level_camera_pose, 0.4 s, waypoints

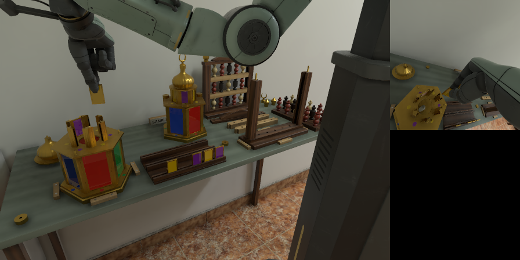R -250 151 584, -1 100 4, -1 -4 100, 0, tips 19 45 149, 23 63 151, 8 54 76, -13 52 68. Base. Camera 423, 0 43 90, 100 1 0
R437538396499600504499496600000t500500500i500500500m500500500r500500500 B500500500

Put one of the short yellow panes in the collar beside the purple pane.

R430544397500600506516494599000t503511497i501490497m500499501r500499500
